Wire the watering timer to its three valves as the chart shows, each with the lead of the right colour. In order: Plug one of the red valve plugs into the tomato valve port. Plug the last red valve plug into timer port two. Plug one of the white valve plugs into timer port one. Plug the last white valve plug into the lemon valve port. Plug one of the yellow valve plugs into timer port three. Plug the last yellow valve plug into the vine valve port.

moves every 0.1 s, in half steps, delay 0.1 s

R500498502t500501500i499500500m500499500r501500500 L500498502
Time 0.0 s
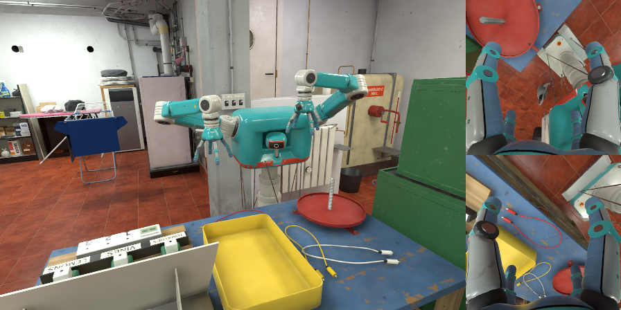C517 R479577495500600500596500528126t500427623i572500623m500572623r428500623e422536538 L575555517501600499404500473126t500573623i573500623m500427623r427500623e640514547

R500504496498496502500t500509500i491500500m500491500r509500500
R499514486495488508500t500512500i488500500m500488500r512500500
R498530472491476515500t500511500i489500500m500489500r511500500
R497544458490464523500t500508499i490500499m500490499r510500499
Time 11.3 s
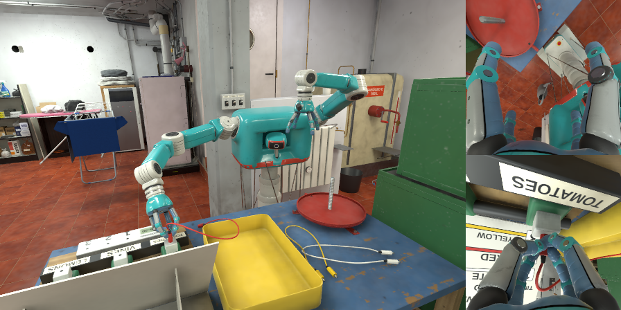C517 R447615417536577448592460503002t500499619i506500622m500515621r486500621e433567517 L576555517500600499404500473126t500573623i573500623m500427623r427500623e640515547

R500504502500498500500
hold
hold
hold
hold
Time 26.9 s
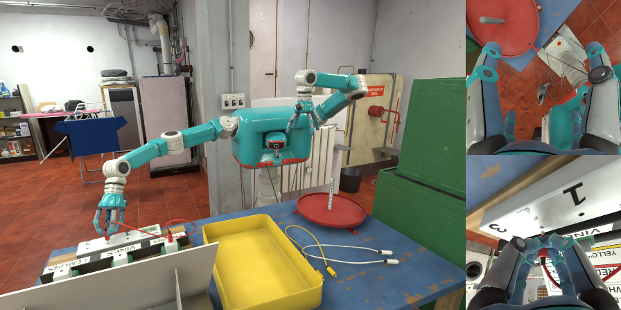C517 R396618426497585447563460433004t500496622i505500622m500513622r485500622e431566518 L575555517501600499404500473126t500573623i573500623m500427623r427500623e640514547

hold
hold
hold
hold
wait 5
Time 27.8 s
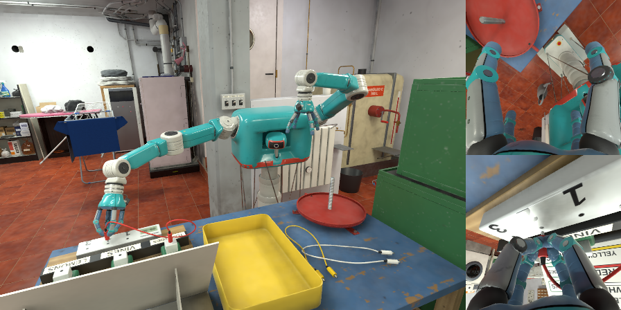C517 R396618426497585447563460433004t500496622i505500622m500513622r485500622e431566518 L575555517501600499404500473126t500573623i573500623m500427623r427500623e640514546

hold
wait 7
R498502502502500502500
R498508502504500502500
R500510502
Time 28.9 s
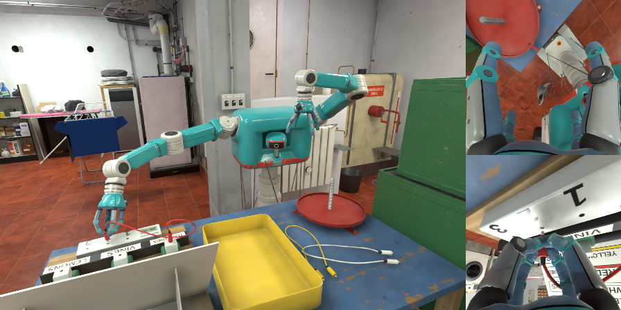C517 R395619426497585448563462432004t500496622i505500622m500513622r485500622e433567517 L575555517501600499404500473126t500573623i573500623m500427623r427500623e640514546

R500510500
R500510500
R500516502504500500500t500525478i466500466m500465470r536500470
R498520500t500528475i464500460m500463465r538500465
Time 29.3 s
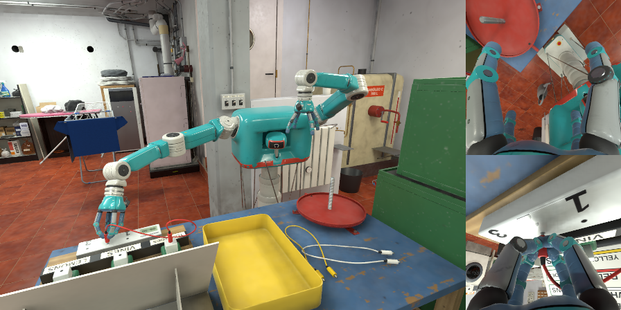C517 R395621426497586448563462432004t500496622i505500622m500513622r485500622e435568514 L575555517500600499404500473126t500573623i573500623m500427623r427500623e640514547

R502524502504500500500t500530472i462500455m500460460r541500460e545514463
R502522504506500500500e531508480
R502522504e512508495
hold
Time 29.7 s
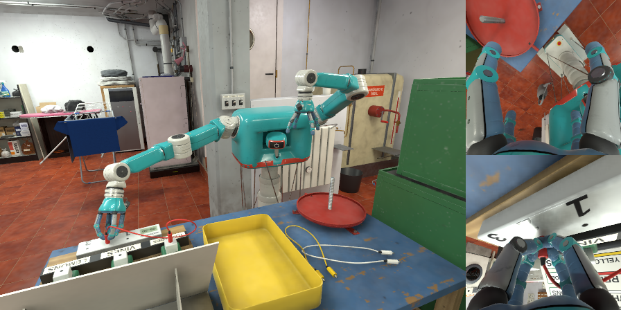C517 R395622426497586449563462432003t500497621i505500622m500513622r485500622e441569510 L576555517500600499404500473126t500573623i573500623m500427623r427500623e640515546

R502514504r540500461
hold
hold
R502504504
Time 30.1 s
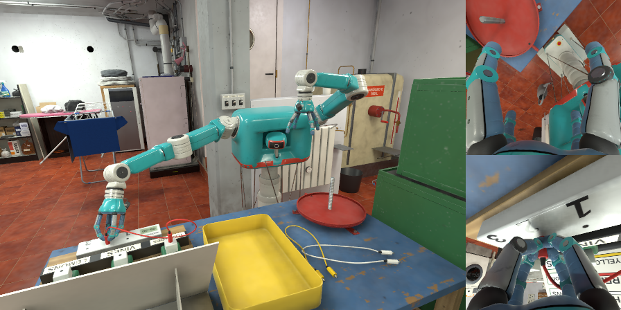C517 R395622426496586449563463432003t500497621i505500622m500513622r485500622e441569510 L576555517500600499404500473126t500573623i573500623m500427623r427500623e640514546

R502496504506498502500e487498511
R502488506
R502482506
R500482506502500500500m500461460
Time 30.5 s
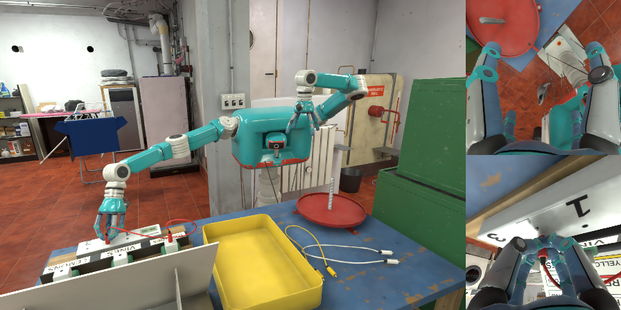C517 R396622426496588452564465431003t500497621i505500622m500513622r485500622e437568513 L575555517501600500404501473126t500573623i573500623m500427623r427500623e640515547

hold
hold
hold
R500480504498500498500
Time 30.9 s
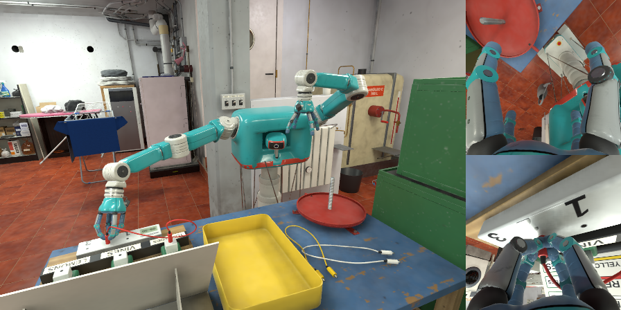C517 R396622426496588453564466431003t500497621i505500622m500513622r485500622e438568512 L575555517501600500404501473126t500573623i573500623m500427623r427500623e640514547

R502478504498500496500
R502480504498500496500
R502482504
hold
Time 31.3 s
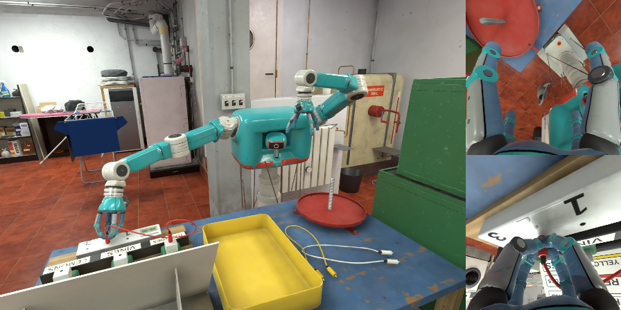C517 R396621426497588453563465431003t500497621i505500622m500513622r485500622e438567512 L575555517501600500404501473126t500573623i573500623m500427623r427500623e640514547

hold
R500488500496510500500
R502492498492520503500
R502496500492524503500
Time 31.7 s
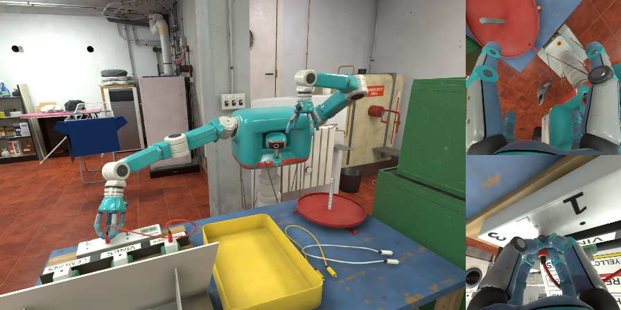C517 R396621426493587451558464427003t500497621i505500622m500513622r485500622e433568516 L575555517501600499404500473126t500573623i573500623m500427623r427500623e640514547

R502500500494528500500
R502504498498532500500
R502508498500530500500t500526478i465500464m500465469r536500469
R502512498502524500500t500525480i466500467m500466471r535500471
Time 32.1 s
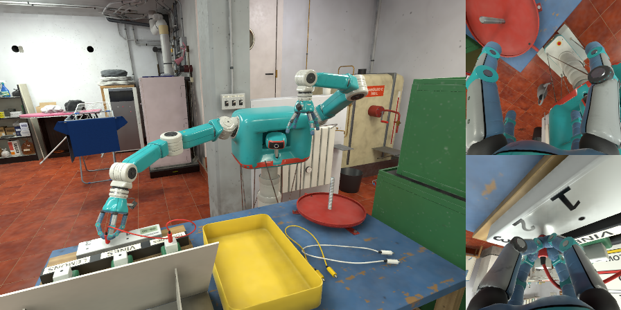C517 R396621425481586452541462417003t500497621i505500622m500513622r485500622e431567519 L576555517500600499404500473126t500573623i573500623m500427623r427500623e640514547

R500516500502514498500t500527476i464500461m500463466r538500466
R500520500502508498500t500529472i461500454m500461460r540500460
R500522500504504500500
R500522500504500500500
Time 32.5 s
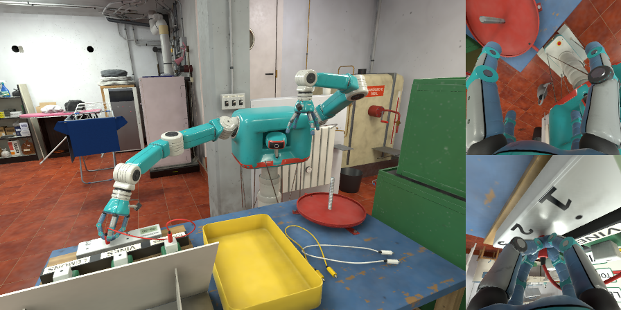C517 R396622425478586454534462414003t500497621i505500622m500513622r485500622e432567517 L576555517500600499404500473126t500573623i573500623m500427623r427500623e640514547

Rr540500461
R500520500t500528473
R500514500
R500506500502500500500
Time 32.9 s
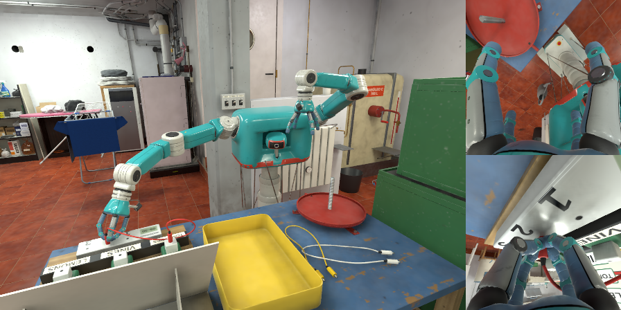C517 R396622425478586454534463414002t500497621i505500622m500513622r485500621e432567517 L576555517500600499404500473126t500573623i573500623m500427623r427500623e640515546

R500506500500500500500
hold
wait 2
R500498500
R500492500
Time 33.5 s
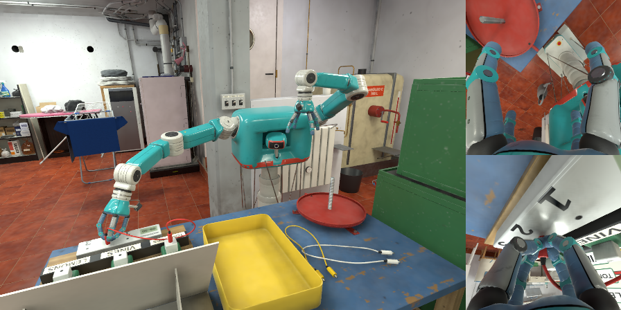C517 R396622425478586454534463414002t500497621i505500622m500513622r485500622e431567518 L575555517501600499404500473126t500573623i573500623m500427623r427500623e640515547

Rt500527476i463500459m500462464r539500465
Rt500527475i462500458m500462463r539500464
Rt500528473i461500455m500461460r540500461
hold
Rt500528474i462500456m500461461
R500496502t500519484i470500471m500469474r532500474
R500496502500500500500t500497497i495500492m500490493r511500493
R498498502t500481502i516500501m500508501r493500501
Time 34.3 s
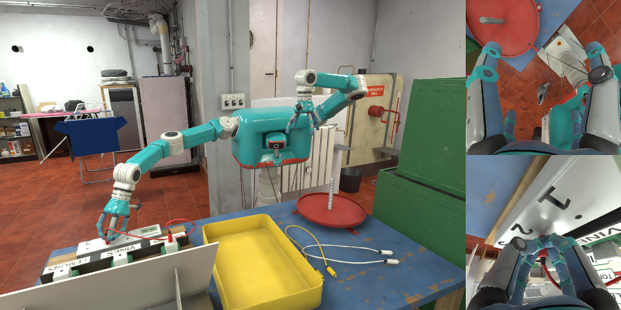C517 R396622425478586454534463414003t500497621i506500622m500514622r485500622e431567518 L575555517501600499404500473126t500573623i573500623m500427623r427500623e640514547

R498498502t500480503i518500502m500511501r491500501
R500494502i516500503m500511501r490500501
R500494502m500509501r493500501
R500494504t500496501m500507501r498500501
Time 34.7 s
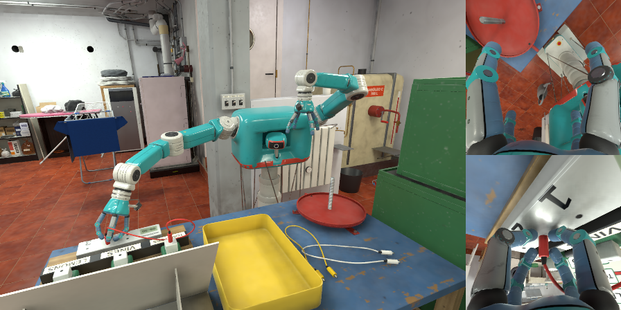C517 R396622425478586455534463414033t500478623i522500623m500524623r475500623e431567518 L575555517501600499404500473126t500573623i573500623m500427623r427500623e640514547

R500492504
Rm500502501
Rt500500499r501500500
Rt500501500m500499500
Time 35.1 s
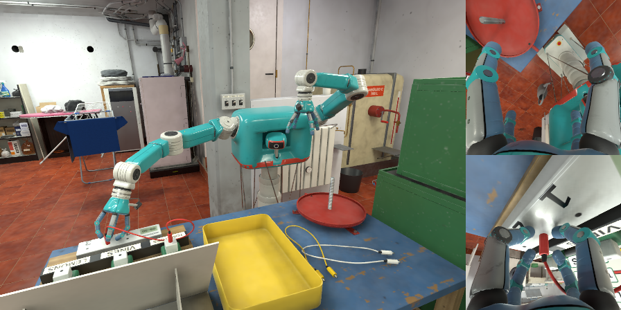C517 R396621426478586455534463413037t500476623i524500623m500527624r476500624e431566518 L575555517501600499404500473126t500573623i573500623m500427623r427500623e640514547

hold
R502494502t500495500i505500500m500503499r496500499 Lt500496500i496500500m500504500r504500500
R505482510t500493500i507500500m500506500r494500500 Lt500488500i488500500m500512500r512500500
R507466520i506500500m500507500 Lt500488500i488500500m500512500r512500500
R512442531 Lt500490500i489500500m500511500r511500500
R519422541 Lt500494500i489500500m500511500r511500500
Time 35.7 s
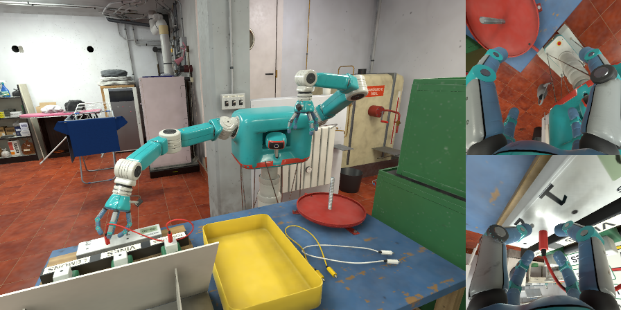C517 R398616428478586455534463413049t500470623i530500623m500532623r471500623e426561524 L575555517501600499404500473109t500561623i561500624m500439624r439500624e640514547

R524406548m500500499 Lt500495500i489500500m500511500r511500500
R532404554502502498500m500498500 Lt500495500i489500500m500511500r511500500
R559424560505510490500m500497500 Lt500494500i489500500m500511500r511500500
R587450564511520481500 Lt500493500i489500500m500511500r511500500
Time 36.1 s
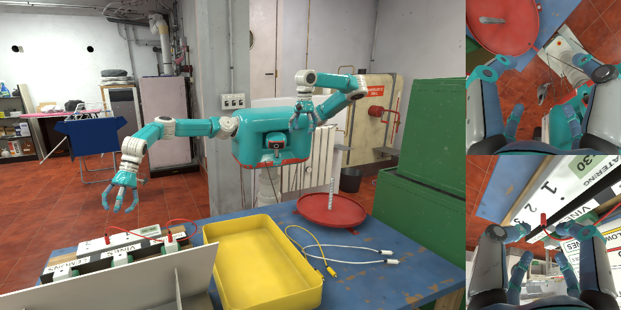C517 R406595441479588457530463412049t500469623i530500623m500532623r470500623e419547537 L575555517501600499404500473087t500553624i547500624m500453624r453500624e640514546

R601466565514526479500 Lt500492500i488500500m500512500r512500500
R605474563514526479500 Lt500491500i488500500m500512500r512500500
R607476562514528479500 Lt500491500i493500500m500507500r507500500
R607478562516530479500 Lt500489500i494500500m500506500r506500500
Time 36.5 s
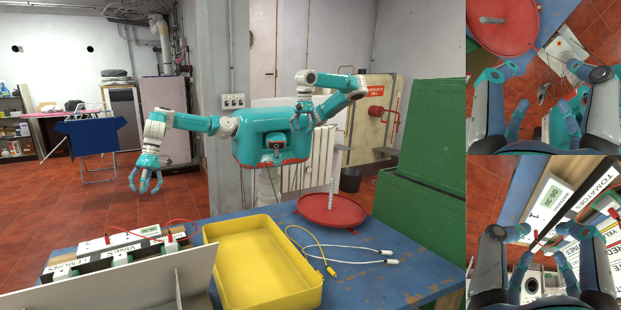C517 R426590454484593468510469405048t500469623i530500623m500531623r470500623e418540542 L575555517501600499404500473066t500544624i536500624m500464624r464500624e640515547

R607480562519530481500 Lt500488500i496500500m500504500r504500500
R609480562519530481500 Lt500495499i491500498m500509498r509500498
R611480560519532481500 Lt500485494i475500490m500525490r525500490
R609482560519532483500e512506471 Lt500497500i500500499m500500499r500500499
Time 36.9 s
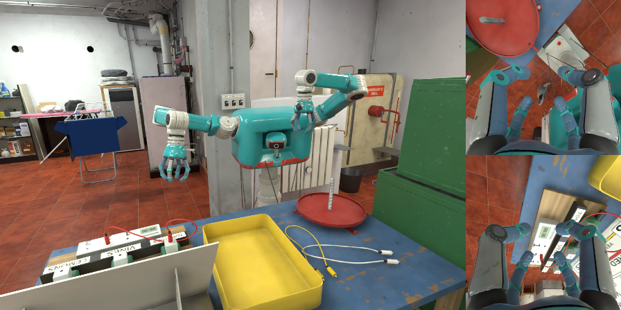C517 R452585470492599485481484403048t500469623i530500623m500531623r470500623e419540540 L575555517501600499404500473041t500531622i524500621m500476621r476500621e640514547

R602484555519528487500 Li507500502m500493502r493500502
R590484550517526489500
R565488537513520491500 Li506500502m500494502r494500502
R542492525508512493500
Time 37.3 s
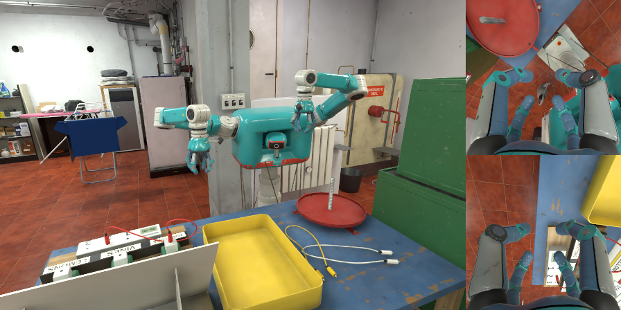C517 R471583481499600498462498408048t500469623i530500623m500531623r470500623e422542533 L575555517501600499404500473047t500530623i530500623m500470623r470500623e640515547

R521494513504506498500
hold
hold
hold
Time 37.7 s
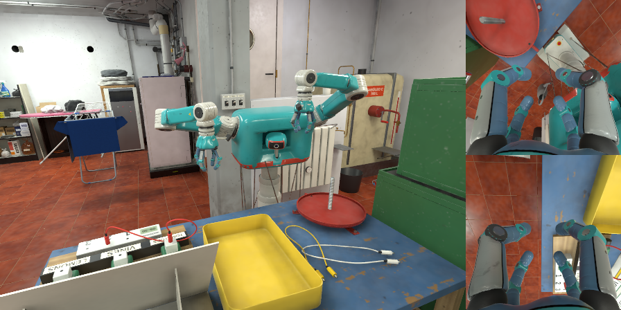C517 R474582482499600500459500409048t500469623i530500623m500531623r470500623e423543532 L575555517501600499404500473047t500530623i530500623m500470623r470500623e640515547

hold
hold
L500496502
R500498502 L498494502
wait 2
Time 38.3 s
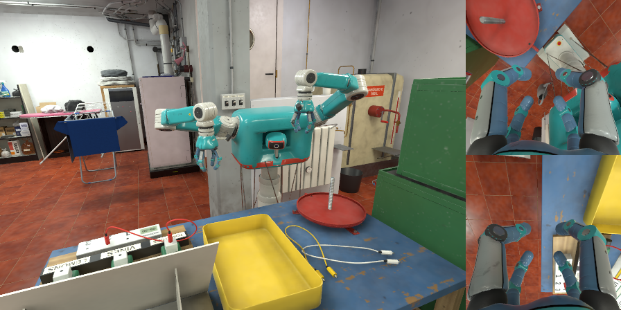C517 R474582482499600500459500409048t500469623i530500623m500531623r470500623e423543532 L575555517501600499404500473047t500530623i530500623m500470623r470500623e640514547

L500498502
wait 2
L500498504502502506500
L498498506507502514500
L498498506510504523500e532512502
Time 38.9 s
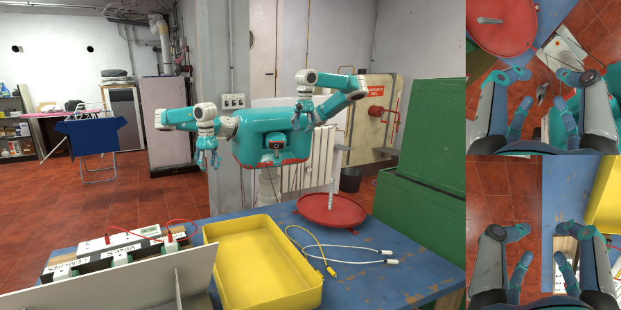C517 R474582482500600500459500409048t500469623i530500623m500531623r470500623e423543532 L575555518496600502404496474047t500530623i530500623m500470623r470500623e642516546

L499496508513506535500e549518506
L499490510515506545500e559528508
L501482508516504555500e569538511
L504470504515500565500e580544518
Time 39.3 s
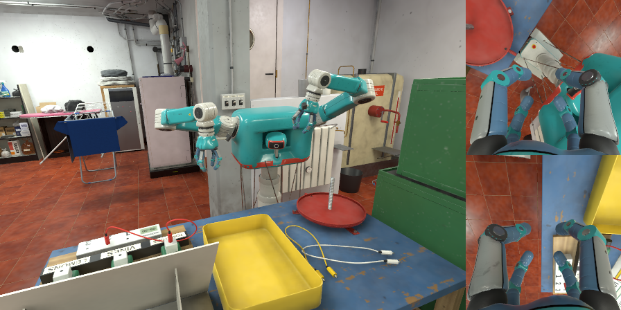C517 R474582482500600500459500409048t500469623i530500623m500531623r470500623e423543532 L574552519458590514411462475047t500530623i530500623m500470623r470500623e654521548

L514458499513496571500e586548528
L525446492512488577500e589552538
L539434479506480582500e592556551
L560426466502470582500e589558562
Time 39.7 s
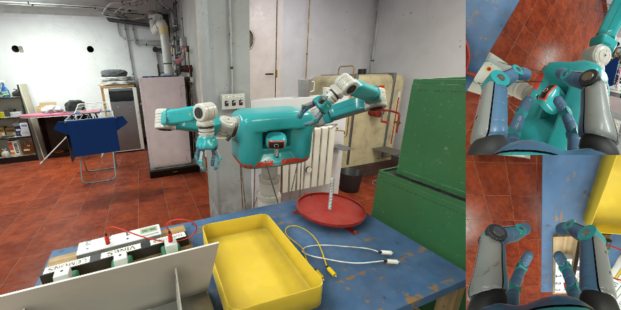C517 R474582482500600500459500409048t500469623i530500623m500531623r470500623e423543532 L578541517418556512444425466047t500530623i530500623m500470623r470500623e673532557

L583424454500458578500e586554576
L608430444497446574500e581554588
L634442436497436566500e571546599
L658460434500428556500e560536608
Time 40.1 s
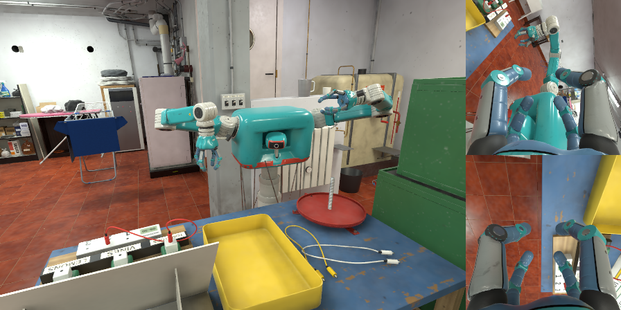C517 R474582482500600500459500409048t500469623i530500623m500531623r470500623e423542532 L601525504403504475507409459047t500530623i530500623m500470623r470500623e691543576

L676480441503420546500e549524617
L687504450508414533500e535510616
L690528466516414521500e522502613
L687550486523416510500e510490608
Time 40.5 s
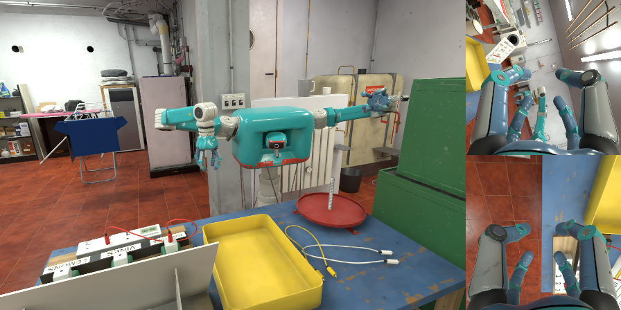C517 R474582482500600500459500409048t500469623i530500623m500531623r470500623e423543532 L648527492445486417555419478047t500530623i530500623m500470623r470500623e698546601

L679566507528420502500e497472600
L662574526536424495500e489464591
L644580544539432491500e482458578
L629588561545438489500
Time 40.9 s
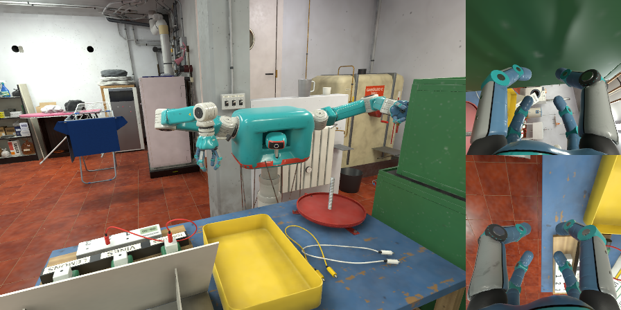C517 R474582482500600500459500409048t500469623i530500623m500531623r470500623e423543532 L684545499497512401561421489047t500530623i530500623m500470623r470500623e696539621

L605578570545448487500
L581570572545456487500e473458542
L563560570541464489500
L547550563537472489500
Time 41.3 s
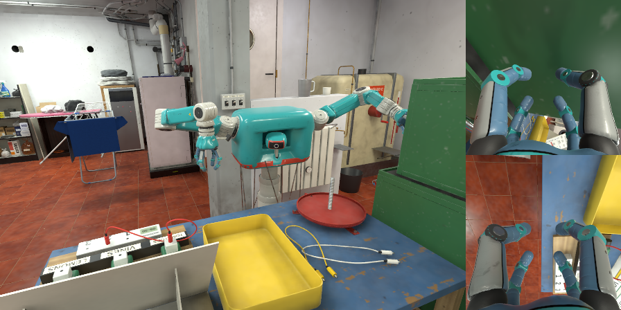C517 R474582482499600500459500409048t500469623i530500623m500531623r470500623e423543532 L701559513526538411559421483047t500530623i530500623m500470623r470500623e690529632

L536536556529478492500
L523526542524484494500
L514514529516490497500
L505506514
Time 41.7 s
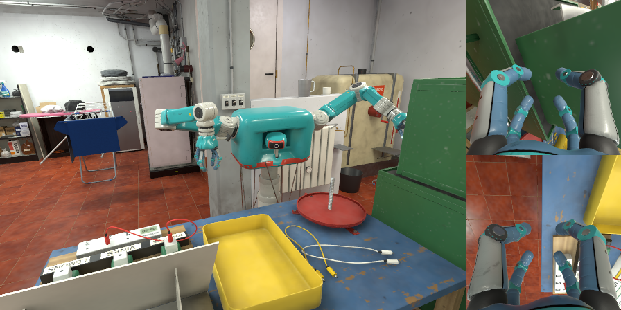C517 R474582482499600500459500409048t500469623i530500623m500531623r470500623e423543532 L707566523539552424558422476047t500530623i530500623m500470623r470500623e687525634

L502500504502498500500
hold
hold
hold
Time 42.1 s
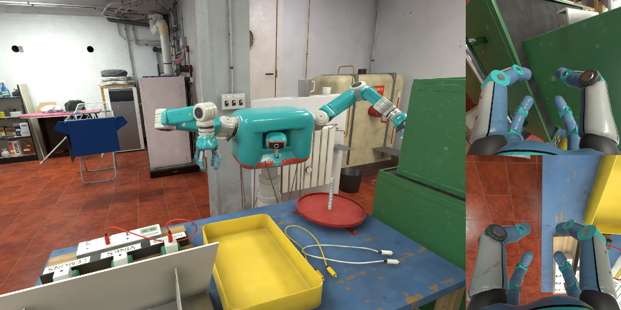C517 R474582482499600500459500409048t500469623i530500623m500531623r470500623e423543532 L707566523540552425558422476047t500530623i530500623m500470623r470500623e687525634

hold
B500500497
B500500494
B499500489
B499500486
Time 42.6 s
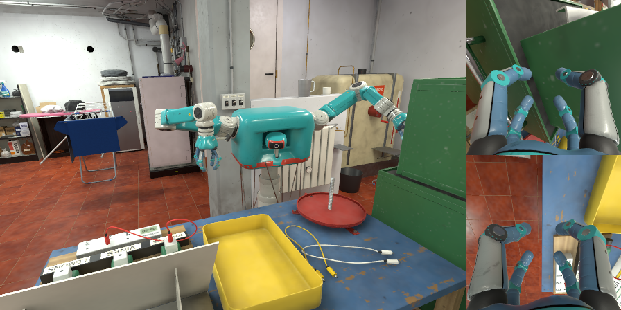C517 R473582483499600500458500409048t500469623i530500623m500531623r470500623e422543534 L706567521539553424558422475047t500530623i530500623m500470623r470500623e688525633

B499499484
B499499483
B499498482
B499498482
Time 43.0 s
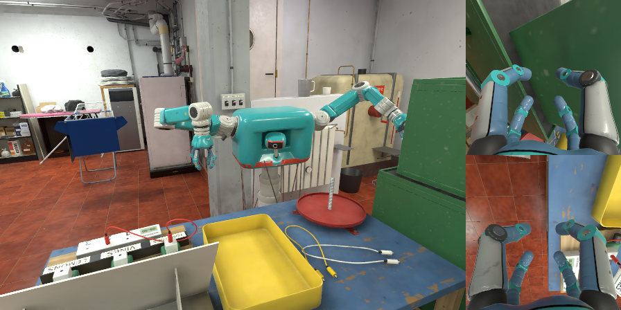C517 R467582488499600500453500411048t500469623i530500623m500531623r470500623e420543540 L702566513535552422556422472047t500530623i530500623m500470623r470500623e689525627

B498497483
B498496484
B499496485
B499495487
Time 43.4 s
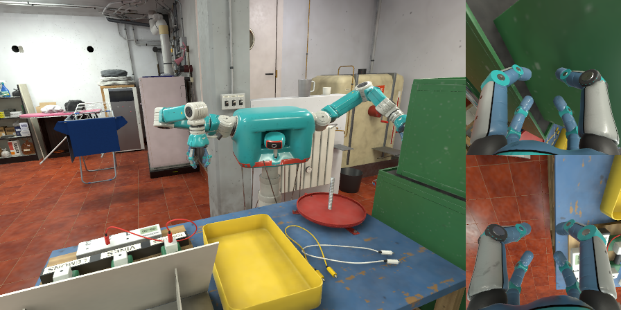C517 R463582492499600500450500413048t500469623i530500623m500531623r470500623e417543547 L699566509532552421555422470047t500530623i530500623m500470623r470500623e691525622

B499495490
L498496504 B500494492
hold
B500493498
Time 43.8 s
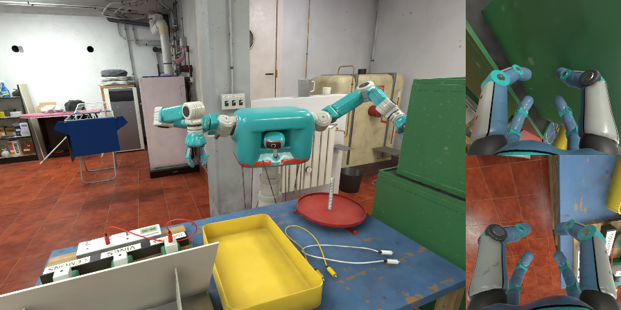C517 R461582495499600500448500414048t500469623i530500623m500531623r470500623e416543550 L697566506530552420554422469047t500530623i530500623m500470623r470500623e691525619

B500493497
B501493495
B501493494
B500493494
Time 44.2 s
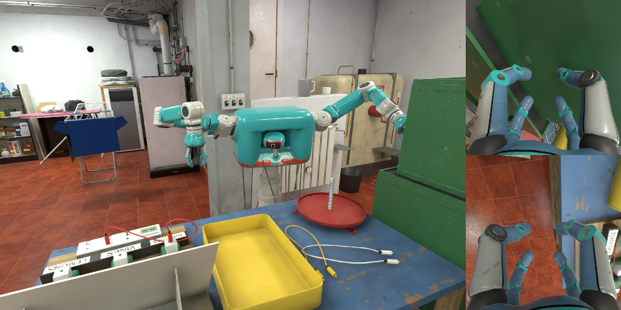C517 R460582496499600500447500415048t500469623i530500623m500531623r470500623e416543552 L696566504529553420554422468047t500530623i530500623m500470623r470500623e691525618

B500493493
B501493491
B501492491
B501492492
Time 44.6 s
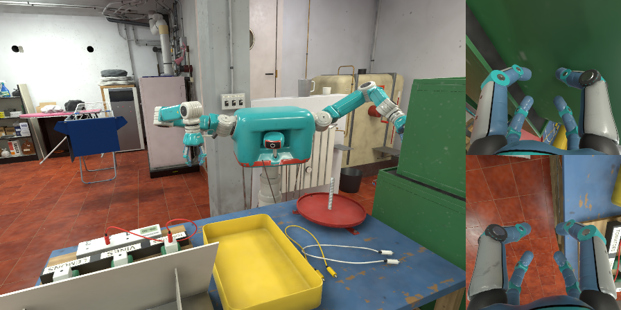C517 R458582498499600500445500416048t500469623i530500623m500531623r470500623e415543555 L694566501527553419553422467047t500530623i530500623m500470623r470500623e692525615

B501492492
B501491492
B501491493
B501491495
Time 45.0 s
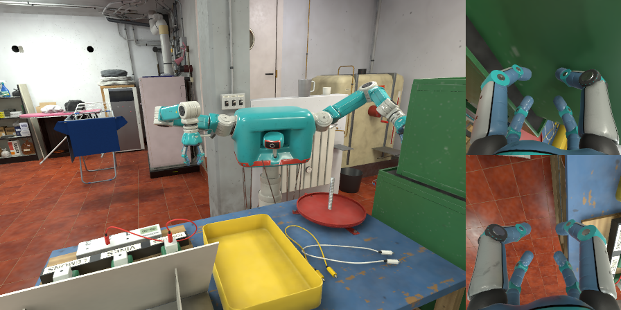C517 R456582500499600500444500417048t500469623i530500623m500531623r470500623e414543558 L693566499526552419553422466046t500529623i530500623m500470623r470500623e692524613

hold
Lt500502500
hold
hold
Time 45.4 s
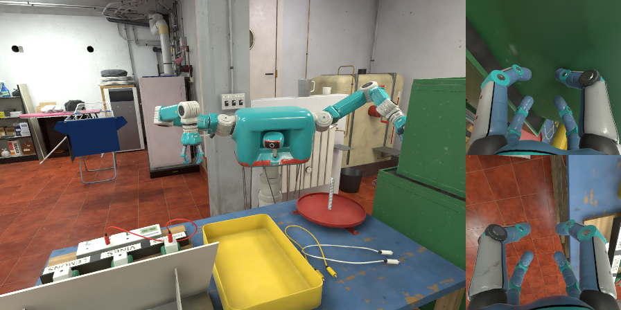C517 R456582501499600500444500417048t500469623i530500623m500531623r470500623e414543559 L692566499526552419553422466046t500529623i530500623m500470623r470500623e692525612

Lt500503501
hold
hold
B500500500
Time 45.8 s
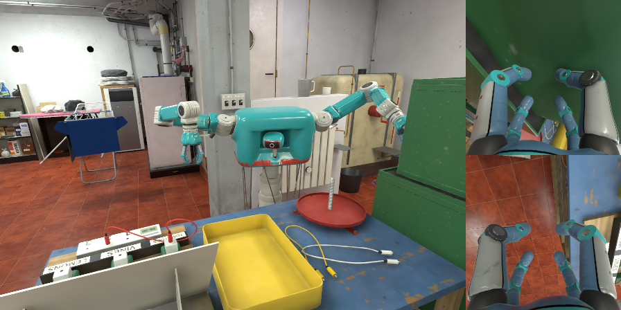C517 R456582501499600500444500417048t500469623i530500623m500531623r470500623e414543559 L692566499525552419553422466046t500529623i530500623m500470623r470500623e692525612

Lt500504501
hold
Lt500501500
hold
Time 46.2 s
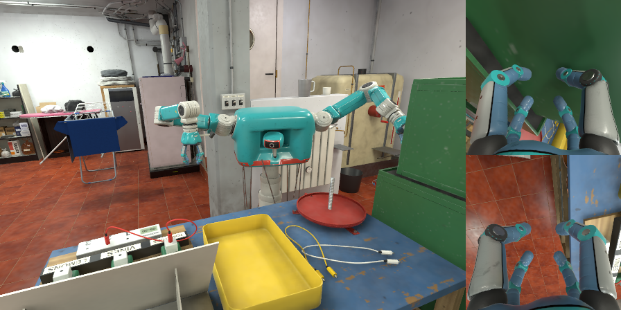C517 R456582501500600500444500417048t500469623i530500623m500531623r470500623e414543559 L692566499526552419553422466047t500531623i530500623m500470623r470500623e692524612

hold
hold
hold
hold
